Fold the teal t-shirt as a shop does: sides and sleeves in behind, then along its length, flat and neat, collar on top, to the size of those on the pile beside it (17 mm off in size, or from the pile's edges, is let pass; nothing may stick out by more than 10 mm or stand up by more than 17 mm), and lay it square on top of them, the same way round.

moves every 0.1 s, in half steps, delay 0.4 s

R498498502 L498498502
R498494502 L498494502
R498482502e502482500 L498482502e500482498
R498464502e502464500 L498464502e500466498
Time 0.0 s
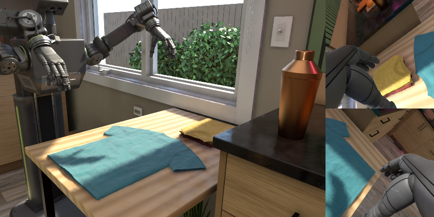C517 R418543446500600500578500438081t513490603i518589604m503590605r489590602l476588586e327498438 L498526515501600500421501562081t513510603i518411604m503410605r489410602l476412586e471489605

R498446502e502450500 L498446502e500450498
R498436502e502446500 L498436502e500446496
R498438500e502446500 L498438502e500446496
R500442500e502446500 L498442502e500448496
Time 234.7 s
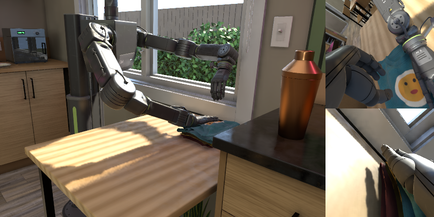C517 R549612525542587525564452560026t547587562i523621581m504631584r485623580l466605570e462551462 L559567513510599490560502580025t513479604i518442605m503442605r489441602l477440592e530523596

hold
Ri500501498
Rt499500500
Rl500499501
Rt498501501
Ri500501498
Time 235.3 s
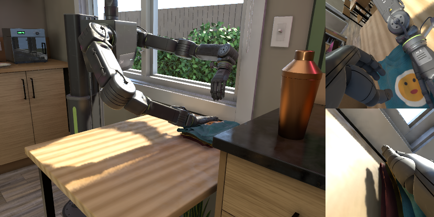C517 R549612525542587525564452560026t546587562i522621581m504631584r485623580l466603571e462551462 L559567513510599490560502580025t513479604i518442605m503442605r489441602l477440592e530523596

Rt497501500i500501497
Ri500501497
Rt499500500i500501496
Ri501502495l500500501
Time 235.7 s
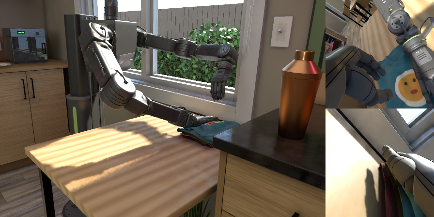C517 R549612525542587525564452560026t545587562i522620582m504631584r485623580l467602572e462551462 L559567513510599490560502580025t513479604i518442605m503442605r489441602l477440592e530523596

Rt501500500i501503493
Ri500501500
Ri500501501l501500500 L498498502
R500496502i500500502 L498496502
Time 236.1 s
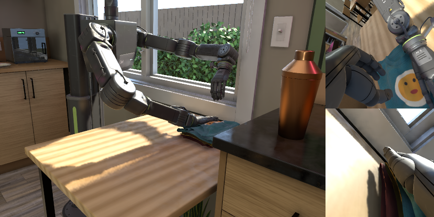C517 R549612525542587525564452560025t542588563i522620582m504631584r485623580l467602572e462551462 L559567513510599490560502580025t513479604i518442605m503442605r489441602l477440592e530523596

R498492502i500498503 L498494502
R498488502 L496490502
R498484502l499500500 L496488500
R500480502 L496486500
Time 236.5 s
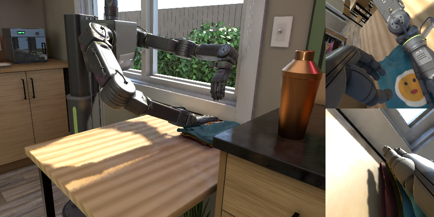C517 R549612525542587525564452560026t543588563i523623578m504631584r485623580l467603572e462551462 L559567513510599490560502580025t513479604i518442605m503442605r489441602l477440592e530523596

R500476502t501500500 L496484500
R498474502t503499500 L494484500
R498472502 L494482500
R500472500 L494482500
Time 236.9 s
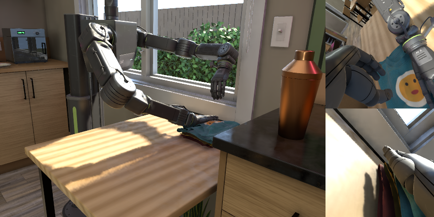C517 R549611525542587525564452560025t543588563i523621581m504631584r485623580l467603572e462550461 L559566513510599490560502580025t513479604i518442605m503442605r489441602l477440592e530523596

R500470500 L494480500
R500470500 L494480500e502482496
R500472502 L496480500e502478496
R502474502502506500500 L496482500e502480494
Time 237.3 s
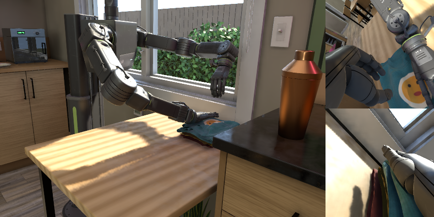C517 R549606525542587525564452560026t545588563i523621581m504631584r485623580l466603572e463546459 L558563513510599490560502580025t513479604i518442605m503442605r489441602l477440592e530522596

R506476500502516500500 L496484502
R508478498502524500500 L496486502
R510480496502530500500 L496488502
R510484496502532500500 L496490502
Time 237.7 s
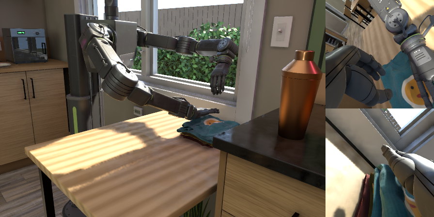C517 R549602524542587525564452560026t546587563i523621581m504631584r485623580l466603572e464542457 L558560512510599490560502580025t513479604i518442605m503442605r489441602l477440592e530519596

R512486496502532502500 L496492500
R512488494502534502500e518496508
R514490494502534502500e518500510 L498496502
R516492494502536500500e518506514
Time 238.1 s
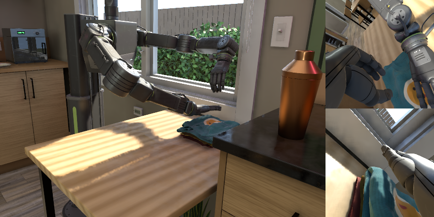C517 R551598524545587521571451551026t546587563i523621581m504631584r485623580l466603572e466539456 L558558512510599490560502580025t513479604i518442605m503442605r489441602l477440592e531517596

R518496494504536500500e518512518
R518496492504536500500
R520498492502534500500
R520498490502534500500
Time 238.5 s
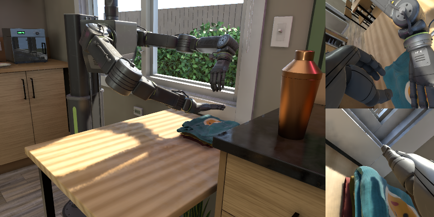C517 R553596522548587513580451534026t546587563i523621581m504631584r485623580l466603572e468538457 L557557512510599490560502580025t513479604i518442605m503442605r489441602l477440592e531517596

R520500492502534500500
R518500492502534500500
R518500492502532500500
R516502492502532502500e524512528
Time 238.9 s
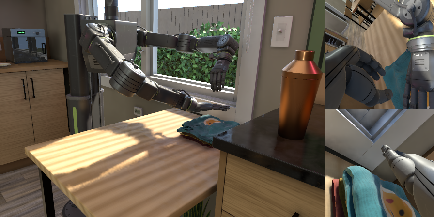C517 R557596520549587505586451515026t546587563i523621581m504631584r485623580l466603572e470540460 L557557512510599490560502580025t513479604i518442605m503442605r489441602l477440592e531517596

R516502492502530502500e524510528
R514502494502528500500e524510528
R512502494500526500500
R510500496500526500500
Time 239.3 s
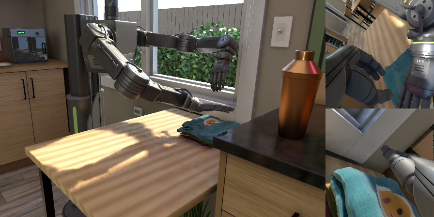C517 R560596518549587496587451497026t546587563i523621581m504631584r485623580l466603572e473543464 L557557512510599490560502580025t513479604i518442605m503442605r489441602l477440592e531517596

R508500496500524500500
R506500496502522500500
R504500498502520500500
R502500498502518500500
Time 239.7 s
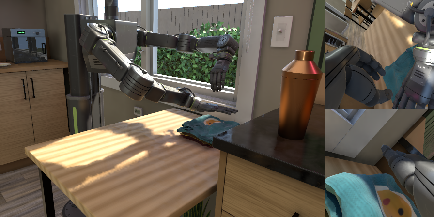C517 R563597516547588489586452481026t546587563i523621581m504631584r485623580l466603572e477545469 L557557512510599490560502580025t513479604i518442605m503442605r489441602l477440592e531517596

R500500498500516500500
R498500498500514500500
R498500498500510500500
R500500500500508500500
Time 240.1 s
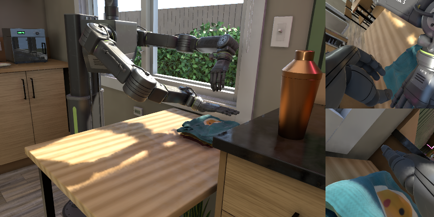C517 R564597515545588484582452469026t546587563i523621581m504631584r485623580l466603572e479547473 L557557512510599490560502580025t513479604i518442605m503442605r489441602l477440592e531517596

hold
R500500502500504500500
hold
hold
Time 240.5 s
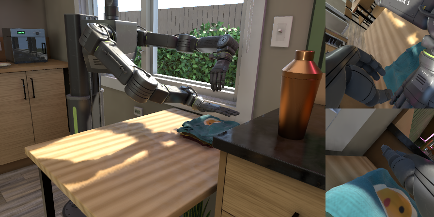C517 R564597515543588480579453462026t546587563i523621581m504631584r485623580l466603572e480549475 L557557512510599490560502580025t513479604i518442605m503442605r489441602l477440592e531517596

hold
hold
hold
R498500500
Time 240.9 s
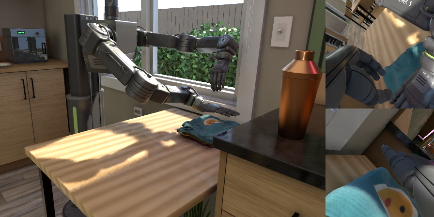C517 R565597515543588479578453460026t546587563i523621581m504631584r485623580l466603572e481549476 L557557512510599490560502580025t513479604i518442605m503442605r489441602l477440592e531517596

R500504500
R502506500
R502508500
R502510500
R502512500
R502512500
R502512500
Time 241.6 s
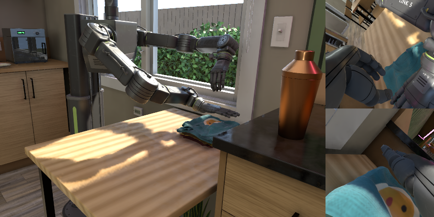C517 R565598514542588479578453460026t546587563i523621581m504631584r485623580l466603572e481550476 L557557512510599490560502580025t513479604i518442605m503442605r489441602l477440592e531517596

R502512500
R502512500
R502512500e506498506
R502512500500500502500
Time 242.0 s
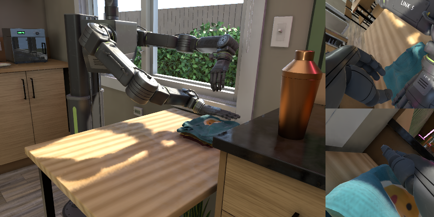C517 R566601514542588479578453460026t546587563i523621581m504631584r485623580l466603572e481551477 L557557512510599490560502580025t513479604i518442605m503442605r489441602l477440592e531517596

R500512500
R500512500
R500512500
R500512500
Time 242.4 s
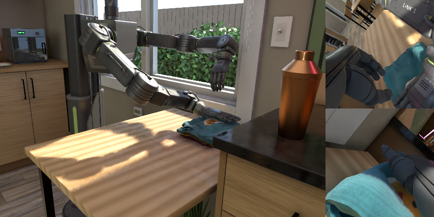C517 R566603514542588479578453460026t546587563i523621581m504631584r485623580l466603572e481551478 L557557512510599490560502580025t513479604i518442605m503442605r489441602l477440592e531517596

R500512500
R500514500
R500514502
R498514502
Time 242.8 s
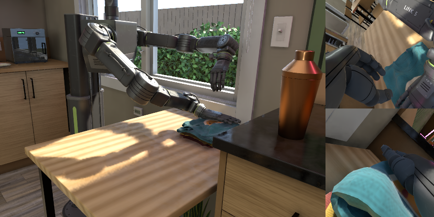C517 R567605514542589480579454460026t546587563i523621581m504631584r485623580l466603572e481551479 L557557512510599490560502580025t513479604i518442605m503442605r489441602l477440592e531517596

R498512502
R498512500
R500512500
R500512500
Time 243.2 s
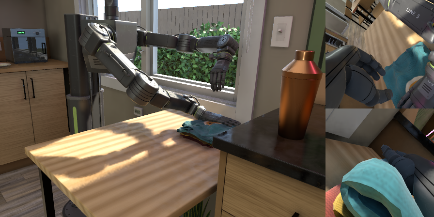C517 R567608514542589479579454460026t546587563i523621581m504631584r485623580l466603572e481553480 L557557512510599490560502580025t513479604i518442605m503442605r489441602l477440592e531517596

R500512500498502500500
R498512500
R498510502t501500500
R498508502500500500500
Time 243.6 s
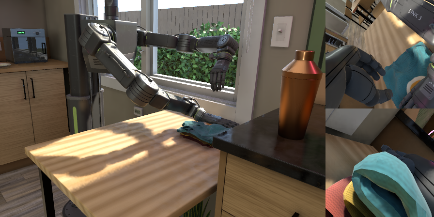C517 R567610514542589480579454460026t546587563i523621581m504631584r485623580l466603572e481554481 L557557512510599490560502580025t513479604i518442605m503442605r489441602l477440592e531517596

Rl501500500
Rr499499500
Rl501499501
Rr499498501
